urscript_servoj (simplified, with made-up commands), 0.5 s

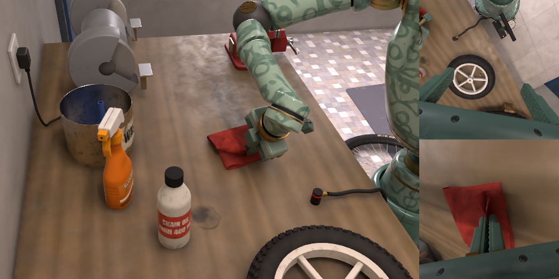R joints 60 57 -75 107 117 -142 136, 371 -380 27, -26 -43 -86, 45 74 -50, 3. L joints 138 8 -96 79 -92 121 -150, 412 -4 432, 0 0 -100, 0 100 0, 110. Torso joints 340. Camera 1119 -65 723, -66 -38 -64, -54 84 5
right: servoj([1.0436, 0.9923, -1.3073, 1.8665, 2.0437, -2.4816, 2.3742])
right: rq_move(248)
left: servoj([2.4026, 0.1416, -1.6719, 1.3787, -1.6042, 2.1168, -2.6187])
left: rq_move(0)
set_torso([0.340])

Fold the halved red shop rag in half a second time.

right: servoj([1.0420, 0.9916, -1.3057, 1.8644, 2.0419, -2.4808, 2.3717])
right: rq_move(205)
